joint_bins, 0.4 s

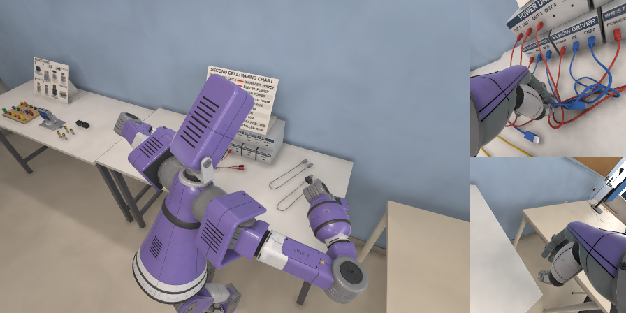R joints 82 71 -68 127 41 -88 94, 467 -307 192, 7 6 -100, 78 -62 2, 25, tips 15 27 124, 24 67 125, 7 66 125, -10 41 66. L joints 37 91 -59 127 22 -69 119, 328 441 57, 0 2 -100, -58 -82 -2, 0, tips 16 -44 124, 23 -52 125, 7 -49 125, -11 -43 55. Torso joints 469. Base. Camera -219 -502 1113, 48 54 -69, 72 -69 -3

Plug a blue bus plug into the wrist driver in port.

128 128 128 128 128 128 128 68 128 128 128 128 128 128 128 128 128 128 128 128 125 131 125 123 122 141 126 0 128 128 128 128 128 128 128 128 128 128 128 128 128 128 128 128
